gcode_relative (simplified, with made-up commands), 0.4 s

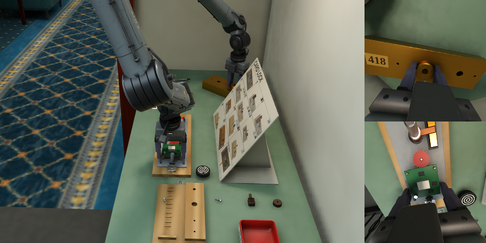R 220 -66 41, 2 6 -100, 100 -1 2, 74. L 485 434 54, 0 0 -100, -77 64 0, 42. Base. Camera 262 -1110 849, -1 84 -54, 100 2 2

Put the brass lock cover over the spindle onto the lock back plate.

T1 G91 G1 X8.2 Y-14.1 Z30.0 A-0.2 B0.4 C-2.0 S74.0
T2 G91 G1 X-18.1 Y-15.0 Z33.1 A0.2 B-0.2 C6.0 S29.6
